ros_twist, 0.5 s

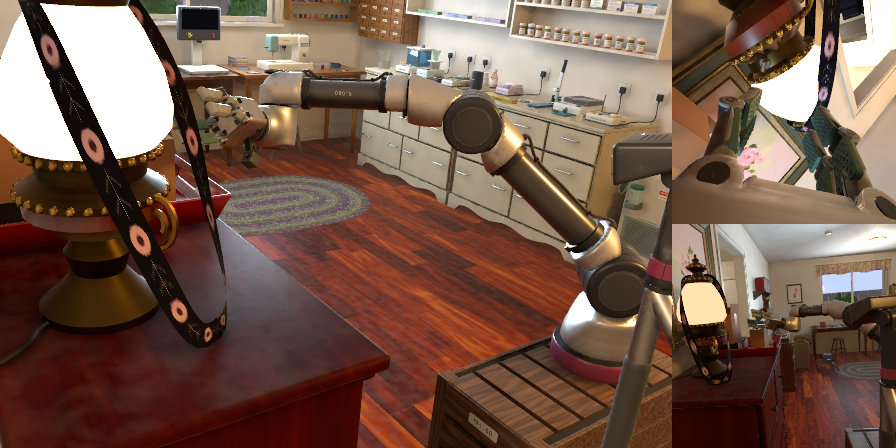R 603 652 1345, -46 85 25, -51 -49 71, 60. Camera -382 1047 1579, 76 -53 -36, -55 -83 6

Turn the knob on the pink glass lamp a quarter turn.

twist: {linear: {x: 0.004, y: -0.040, z: 0.005}, angular: {x: -0.01, y: 0.00, z: 0.00}}
gripper: {position: 0.112}
